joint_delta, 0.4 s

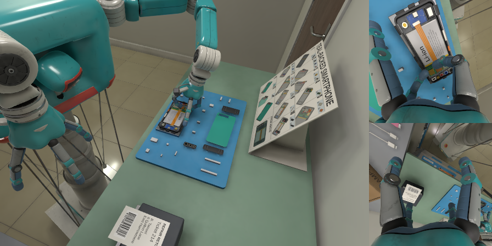R joints 88 54 -61 121 104 -97 -3, 356 -150 223, 0 0 -100, 0 100 0, 126, tips 0 -73 123, 72 0 123, 0 72 123, -72 0 123. L joints 71 77 -83 116 -77 71 -94, 351 298 54, -22 -17 -96, -77 -58 28, 14, tips 0 14 111, 96 0 109, 0 -14 112, -96 0 109. Torso joints 458. Camera 692 -221 592, -38 60 -70, 81 59 6

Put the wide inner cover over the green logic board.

R499500500501499501500500 L506536488465488466597499t500499500i500500500m500501500r500500500
